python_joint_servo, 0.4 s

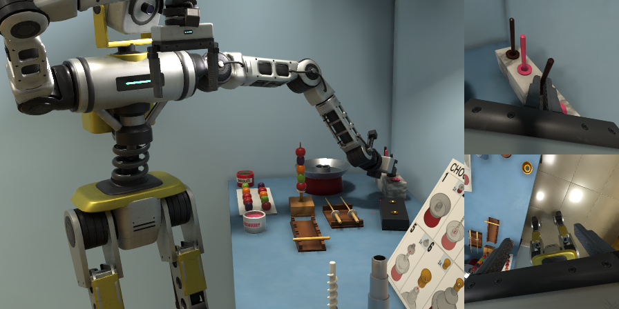R joints 124 15 -88 95 -56 97 -97, 342 0 458, 0 0 -100, 0 -100 0, 110. L joints 22 86 -91 63 26 -49 147, 121 831 81, -18 88 -44, 98 20 0, 7. Torso joints 460. Base. Camera 1277 -470 586, -83 50 -25, 53 85 -5
right.servo_j([2.167, 0.262, -1.530, 1.663, -0.975, 1.699, -1.688])
right.gripper.move(0.110)
left.servo_j([0.385, 1.493, -1.585, 1.093, 0.457, -0.852, 2.570])
left.gripper.move(0.007)
torso.move(0.460)
base.move(0.000, 0.000, 0.000)

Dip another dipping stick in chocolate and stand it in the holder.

left.gripper.move(0.028)
